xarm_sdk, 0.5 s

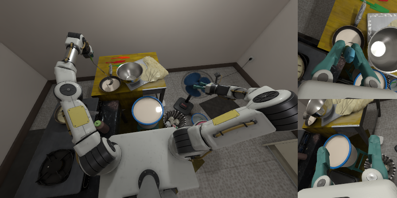R 414 -417 954, 73 49 -47, 42 -87 -26, 72. L 708 318 1059, 56 15 -82, 17 -98 -6, 9. Camera 12 -11 1488, 53 -7 -84, -14 -99 0
right.set_servo_cartesian([414.5, -417.2, 953.7, -151.3, -57.7, 0.8])
right.set_gripper_position(850)
left.set_servo_cartesian([708.5, 317.5, 1059.3, -175.7, -35.1, 7.2])
left.set_gripper_position(112)

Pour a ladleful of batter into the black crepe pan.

right.set_servo_cartesian([414.3, -417.0, 953.9, -151.2, -57.7, 0.8])
left.set_servo_cartesian([680.1, 393.8, 1034.6, -199.3, -32.2, 32.3])
left.set_gripper_position(0)
